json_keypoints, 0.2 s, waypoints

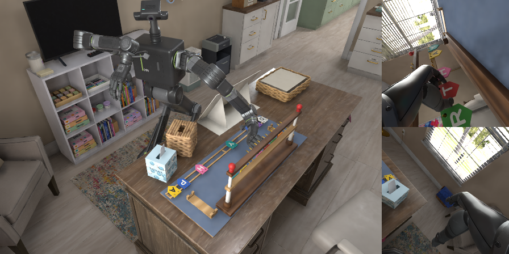R 430 76 1148, 0 0 -100, 100 0 0, 96, tips 15 -12 123, 21 106 124, 4 106 125, -13 107 122, -28 104 102. L 290 755 913, 28 87 -39, -95 31 -1, 27, tips 14 -18 124, 15 -74 126, 7 -45 63, -10 -43 56, -22 -42 50. Base. Camera 1325 866 1838, -70 -35 -62, -43 90 -1
{"right": {"points": [430.3, 76.8, 1268.2, 371.8, 76.2, 1148.5, 487.8, 76.3, 1148.0], "thumb": [14.9, -12.0, 123.1], "index": [21.1, 105.7, 124.2], "middle": [3.9, 106.3, 125.3], "ring": [-12.6, 106.7, 121.6], "little": [-28.2, 104.4, 102.2]}, "left": {"points": [255.9, 650.3, 960.7, 267.6, 762.4, 913.3, 312.0, 748.1, 913.6], "thumb": [14.2, -18.1, 124.4], "index": [14.8, -74.4, 125.6], "middle": [6.6, -45.1, 63.1], "ring": [-10.0, -43.0, 55.7], "little": [-21.9, -41.7, 50.5]}, "base": [0.0, 0.0, 0.000]}

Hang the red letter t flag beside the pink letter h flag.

{"right": {"points": [430.1, 76.5, 1268.2, 371.9, 76.4, 1148.3, 487.9, 76.5, 1148.1]}, "left": {"points": [256.5, 650.3, 960.7, 267.6, 762.6, 913.6, 312.5, 748.2, 913.5], "thumb": [14.2, -17.1, 124.4], "index": [14.8, -75.4, 125.6], "middle": [6.6, -44.7, 63.1], "ring": [-10.1, -43.3, 55.6], "little": [-21.1, -40.6, 51.7]}, "base": [-0.8, 0.2, 0.000]}
